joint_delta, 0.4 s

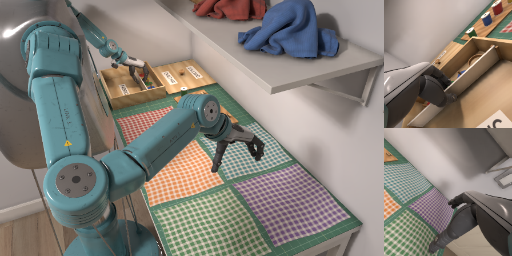R joints -22 67 17 127 50 -63 31, 383 -403 1030, 0 0 -100, 100 0 0, 96, tips 15 -12 123, 21 106 124, 4 106 125. L joints 39 78 -89 86 -41 -9 128, 380 496 838, 9 0 -100, -99 5 -9, 16, tips 15 -31 124, 21 -62 126, 4 -62 125. Torso joints 421. Base. Camera 53 -920 1587, 31 74 -59, 91 -41 -4

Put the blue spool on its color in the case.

L701563335591772493248529t500515500i500485500m500485500
